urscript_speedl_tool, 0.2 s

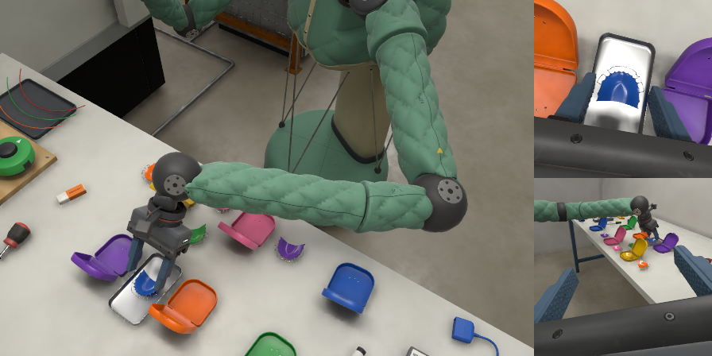R -323 622 1078, 41 7 -91, -86 -29 -41, 110. L -225 821 410, -34 79 -51, -83 0 55, 60. Camera 867, 1 79 62, 100 -1 0

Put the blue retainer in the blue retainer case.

speedl(in_tool([0.000, 0.000, 0.000, 0.00, 0.00, 0.00]), a=5) # right
rq_move(0) # right
speedl(in_tool([-0.030, -0.002, 0.035, 0.00, 0.00, 0.00]), a=5) # left
rq_move(115) # left
